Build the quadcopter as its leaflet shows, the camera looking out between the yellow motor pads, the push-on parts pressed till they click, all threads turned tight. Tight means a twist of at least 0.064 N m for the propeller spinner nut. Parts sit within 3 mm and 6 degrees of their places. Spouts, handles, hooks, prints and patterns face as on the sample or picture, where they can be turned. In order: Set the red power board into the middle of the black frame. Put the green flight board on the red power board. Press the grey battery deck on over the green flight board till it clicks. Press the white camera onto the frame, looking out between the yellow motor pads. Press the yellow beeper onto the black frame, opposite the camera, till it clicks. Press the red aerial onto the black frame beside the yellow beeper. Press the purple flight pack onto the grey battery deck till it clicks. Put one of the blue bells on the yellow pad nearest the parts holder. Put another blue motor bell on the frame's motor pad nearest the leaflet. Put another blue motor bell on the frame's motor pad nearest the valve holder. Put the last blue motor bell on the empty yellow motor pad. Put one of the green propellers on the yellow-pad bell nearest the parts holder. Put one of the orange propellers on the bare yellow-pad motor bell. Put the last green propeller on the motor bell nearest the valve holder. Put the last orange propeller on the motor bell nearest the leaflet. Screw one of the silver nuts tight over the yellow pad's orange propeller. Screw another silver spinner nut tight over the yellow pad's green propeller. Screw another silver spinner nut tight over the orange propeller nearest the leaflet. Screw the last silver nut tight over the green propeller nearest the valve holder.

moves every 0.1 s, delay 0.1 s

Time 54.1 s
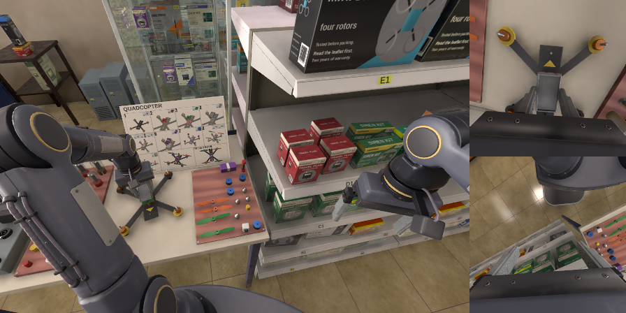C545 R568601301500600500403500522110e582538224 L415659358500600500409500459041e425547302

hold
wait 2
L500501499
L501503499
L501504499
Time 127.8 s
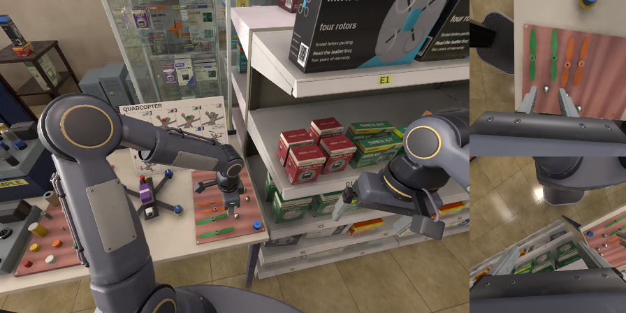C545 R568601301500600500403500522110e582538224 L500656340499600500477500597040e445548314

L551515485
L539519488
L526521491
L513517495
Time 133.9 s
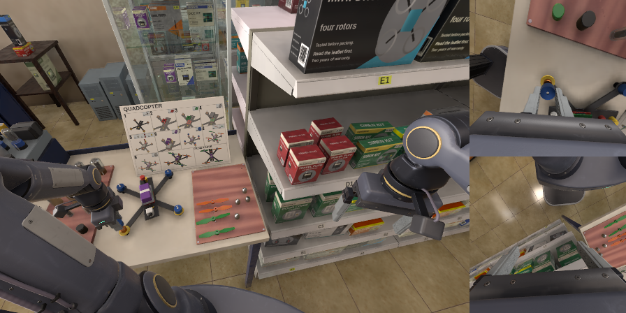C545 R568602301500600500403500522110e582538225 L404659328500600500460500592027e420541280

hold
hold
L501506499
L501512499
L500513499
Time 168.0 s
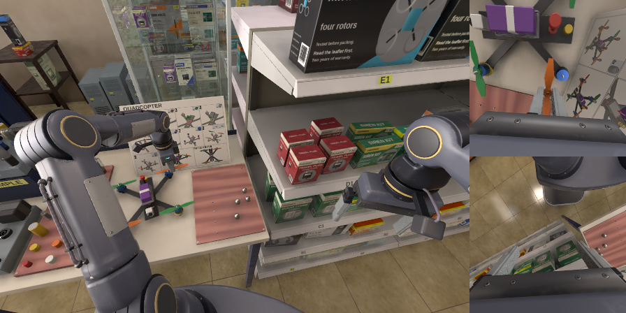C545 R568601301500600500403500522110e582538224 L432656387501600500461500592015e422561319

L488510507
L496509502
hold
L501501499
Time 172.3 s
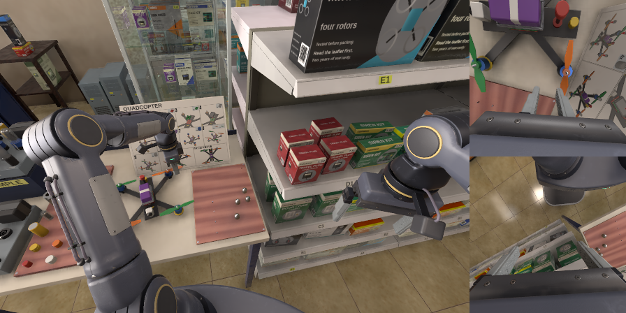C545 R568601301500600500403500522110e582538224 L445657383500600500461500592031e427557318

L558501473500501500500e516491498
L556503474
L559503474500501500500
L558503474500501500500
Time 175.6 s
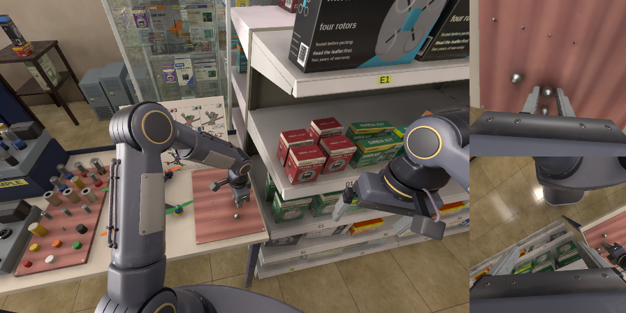C545 R568601301500600500403500522110e582538224 L502674358500600500465500594031e456559327

hold
hold
hold
hold
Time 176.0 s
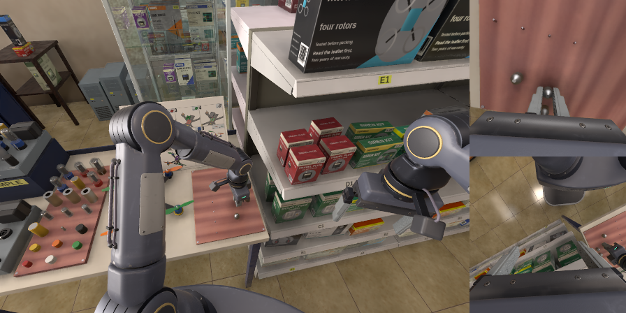C545 R568601301500600500403500522110e582538224 L501674358500600500465500594018e456559327

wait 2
L497489498500499500500
L492478497500496500500
L476472492500486500500
L459474487500476500500
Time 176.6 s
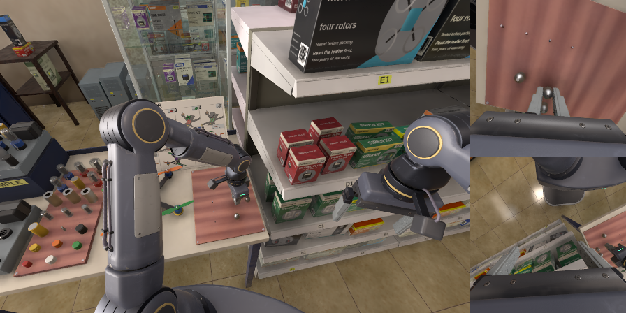C545 R568601301500600500403500522110e582538224 L495665356500600500452499588018e451554321

L446480483500470500500
L440485481500467500500
L438490480499466500500
L436491480499465500500
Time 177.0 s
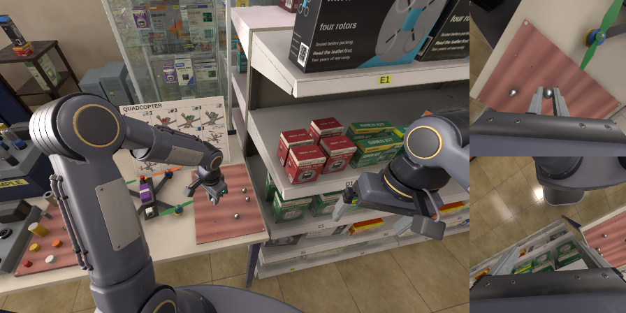C545 R568601301500600500403500522110e582538224 L470659348500600500417500555018e439545307

L436492480500465500500
L436492480500466500500
L436492480500466500500
L436492480500466500500
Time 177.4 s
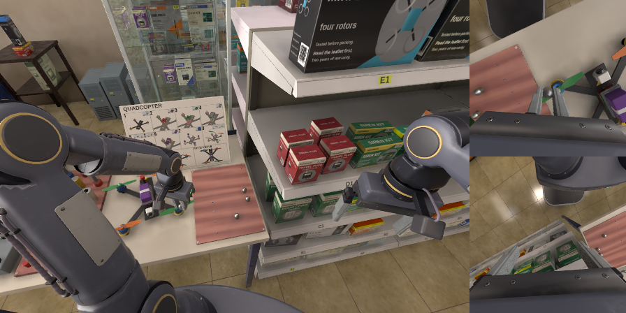C545 R568601301500600500403500522110e582538225 L443656340501600500400501507018e430540291

L437493479500466501500
L437494480500467501500
L439496481500469501500
L442498482500472500500
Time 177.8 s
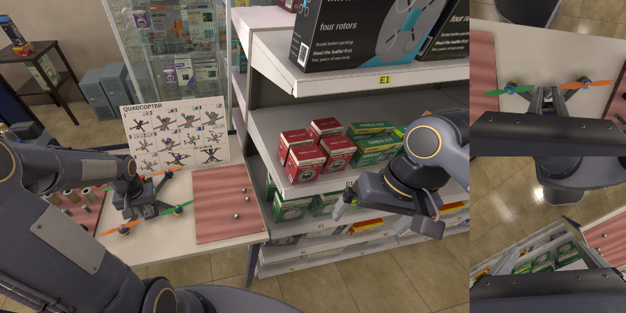C545 R568601301500600500403500522110e582538225 L420654333500600501406500466018e426538280

L451504485500479500500
L464509489500486501500
L480512493499492501500
L493510497
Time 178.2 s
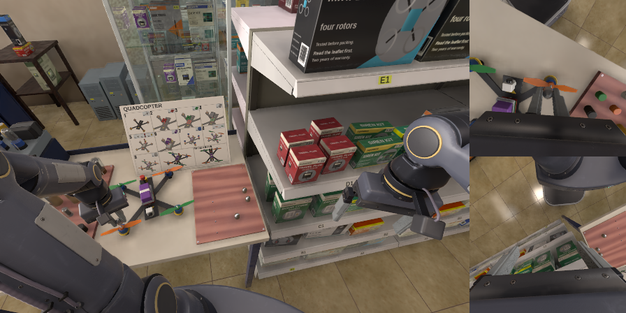C545 R568601301500600500403500522110e582538225 L404657328500600500417500445018e425539282

L499507499
hold
hold
hold
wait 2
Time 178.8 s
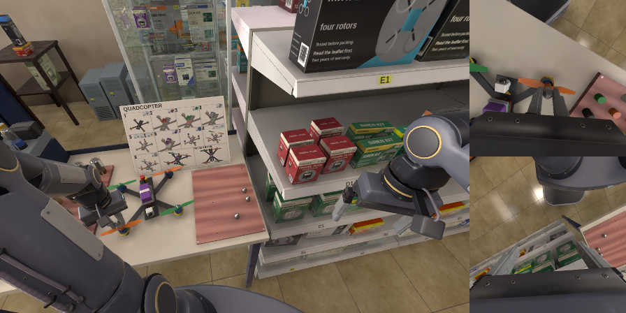C545 R568601301500600500403500522110e582538225 L403659328500600500417500445018e424540284

L501499499
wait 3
L501500500
L501503500
L500504499
L500504499
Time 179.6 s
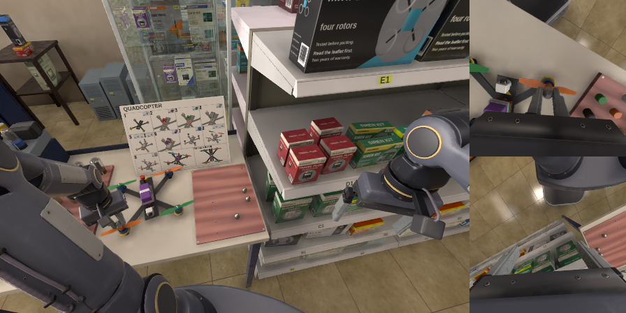C545 R568601301500600500403500522110e582538225 L404660328500600500417500445018e424540285

L500504499
L500505499
L500504499
hold
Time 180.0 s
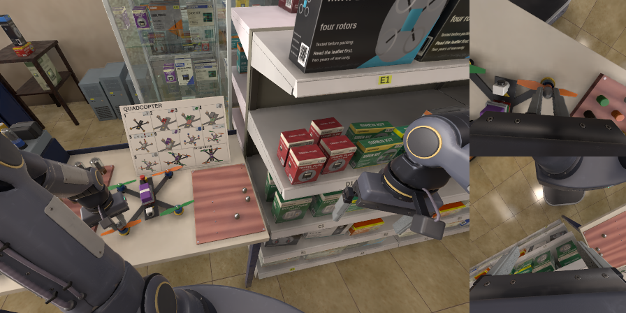C545 R568601301500600500403500522110e582538225 L404662328500600500417500445018e424540286

L500499499
hold
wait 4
L500499500501521500500
L500499500501542500500
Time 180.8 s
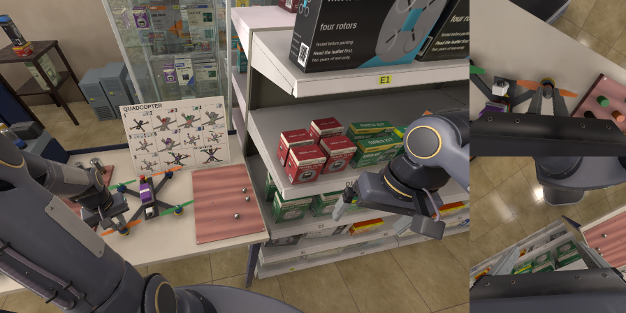C545 R568601301500600500403500522110e582538225 L404662328500600500415500447018e424540286

L500499500500551500500
L500499499500550500500
L501499499500551500500
L501499499500552500500
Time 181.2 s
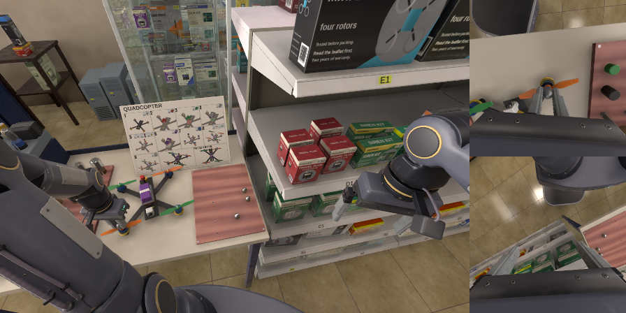C545 R568601301500600500403500522110e582538225 L404662328500600500401500517018e422541285

L501499499500551500500
L500499500500551500500
L500499499500551500500
L500499499500548500500
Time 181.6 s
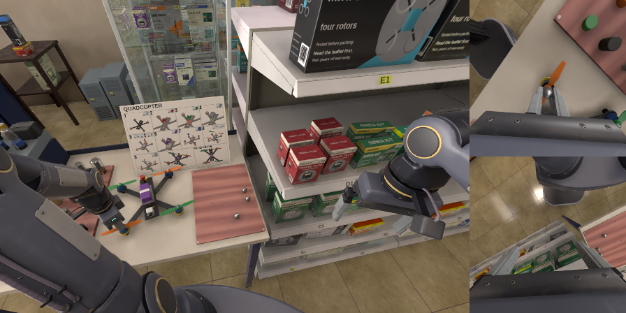C545 R568601301500600500403500522110e582538225 L404662328500600500440500580018e421541284

L501499499500538500500
L501499499500525500500
L501499499500519500500
L500499499500517500500
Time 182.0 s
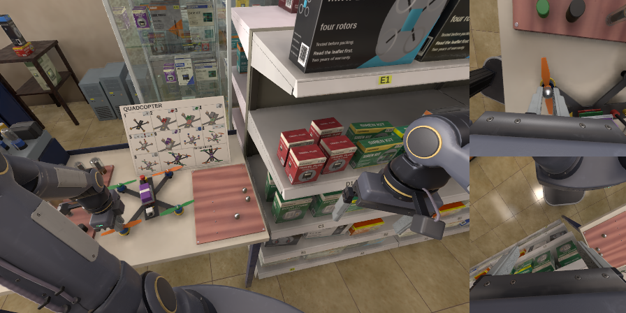C545 R568601301500600500403500522110e582538225 L404662328500600500485500599018e421541283

L500499499500517500500
L500499499500519500500
L500499499500531500500
L500499499500543500500
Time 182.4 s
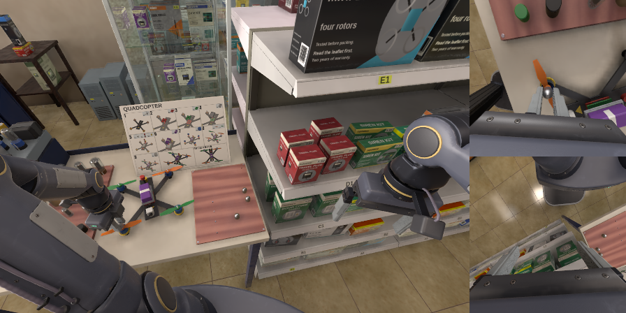C545 R568601301500600500403500522110e582538225 L404662328500600500513500599018e420541283

L500499499500550500500
L500499499500547500510
L500499499500530500507
L500499499500512500500
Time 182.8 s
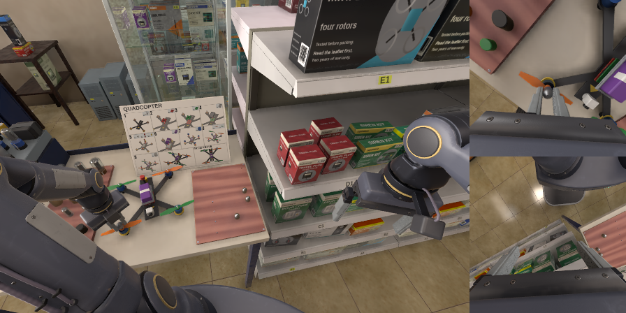C545 R568601301500600500403500522110e582538225 L404662328500600500572500570018e419542282

hold
hold
hold
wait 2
L501500500500477500500
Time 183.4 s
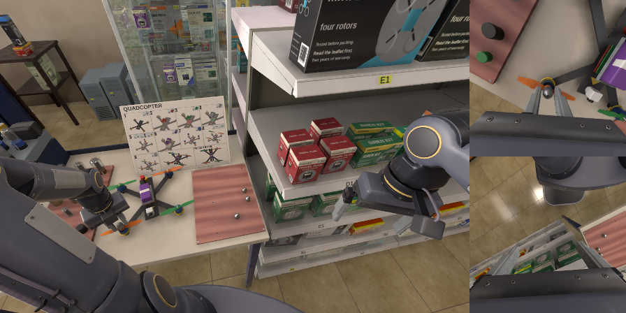C545 R568601301500600500403500522110e582538225 L404662328500600500575500566025e419542282

L501500500500454500500
L500499499500444500500
L500499499500444500500
L500499499500444500500
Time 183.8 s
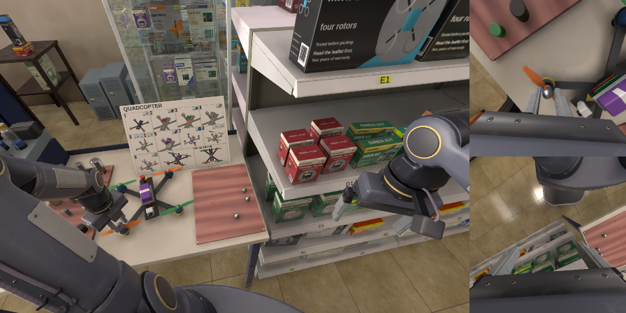C545 R568601301500600500403500522110e582538225 L404662328500600500511500599025e420541283

L500500499500444500500
L500500499500443500500
L501500499500444500500
L501499499500444500500
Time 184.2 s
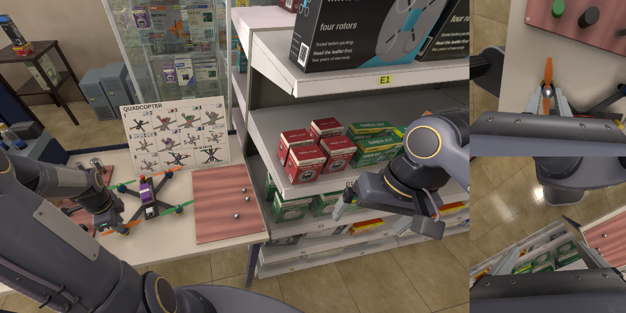C545 R568601301500600500403500522110e582538225 L404662328500600500443500582025e421541284

L500499499500443500500
L500499500500443500500
L500500500500443500500
L500500499500443500500
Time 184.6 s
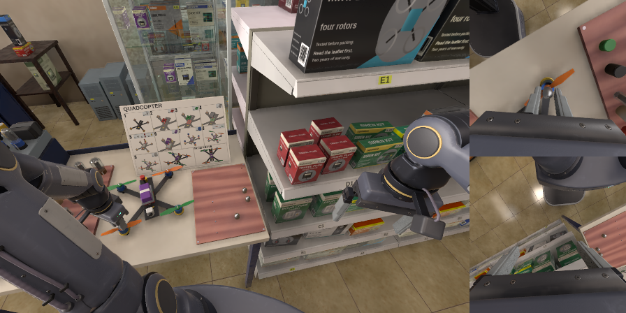C545 R568601301500600500403500522110e582538225 L404662328500600500401500514025e423541286

L500499499500444500500
L501499499500444500500
L501499499500443500500
L500500499500445500500
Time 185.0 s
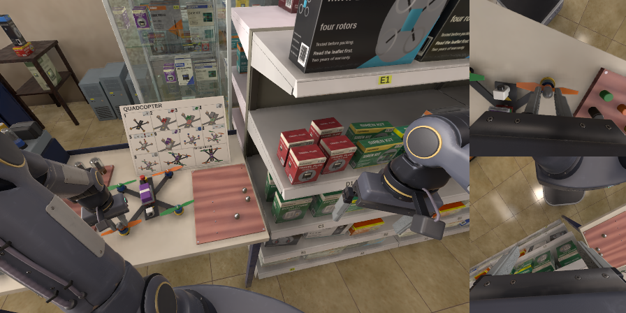C545 R568601301500600500403500522110e582538225 L404662328500600500423500436025e425540287

L500500499500445500500
L500500499500444500500
L500499499500442500500
L500499499501443500500
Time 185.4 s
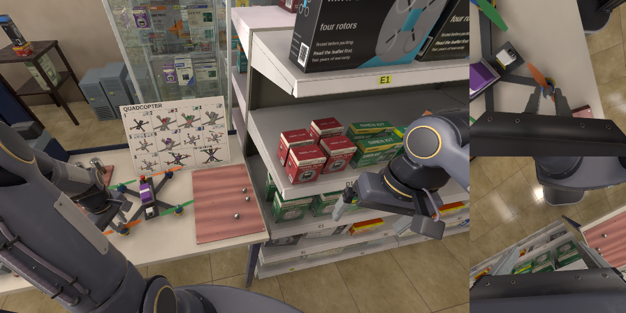C545 R568601301500600500403500522110e582538225 L404662328500600500492500400025e427540289

L500499499501443500500
L501500499500444500500
L500500500500444500500e505500505
L500500500500444500500
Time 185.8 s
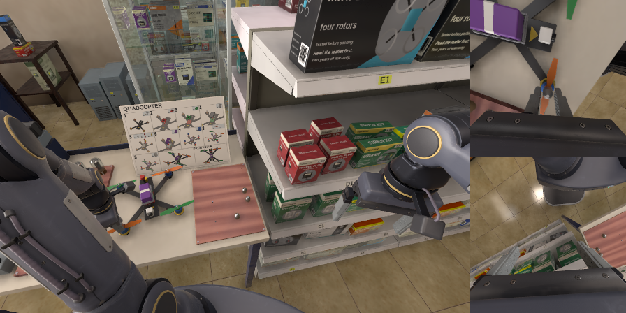C545 R568601301500600500403500522110e582538225 L404662328500600500569500428025e429540291

L500499499500444500500
L501499499500444500500
L500500499500447500500
L500500499500467500500
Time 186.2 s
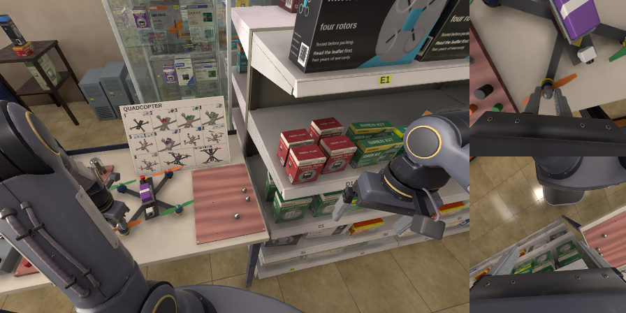C545 R568601301500600500403500522110e582538225 L404662328500600500600500500025e433540294

hold
L500499499500498500500
L500499499500500500475
hold
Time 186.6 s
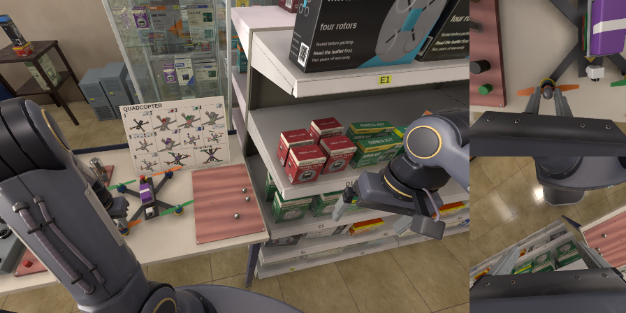C545 R568601301500600500403500522110e582538225 L404662328500600500598500521025e434540294

hold
hold
hold
hold
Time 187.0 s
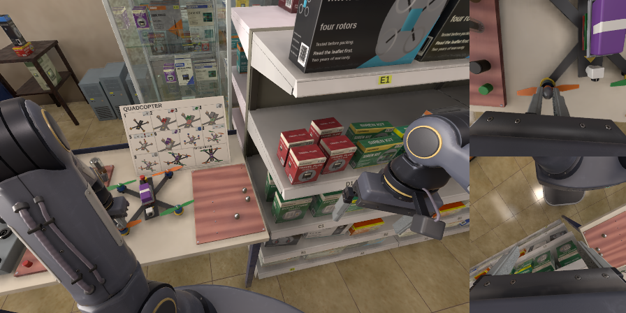C545 R568601301500600500403500522110e582538225 L404662328500600500598500520017e434540294

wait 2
L500500499501522500500
L500500499501545500500
L500500499500555500500
L500500499500555500500
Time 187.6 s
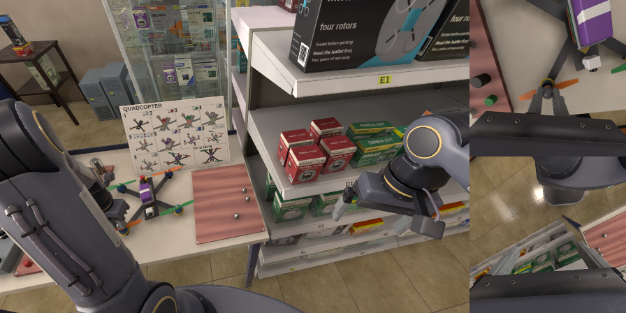C545 R568601301500600500403500522110e582538225 L404662328500600500598500479017e431540292

L500500499500555500500
L500500499500554500500
L500500499500554500500
L500500499500555500500
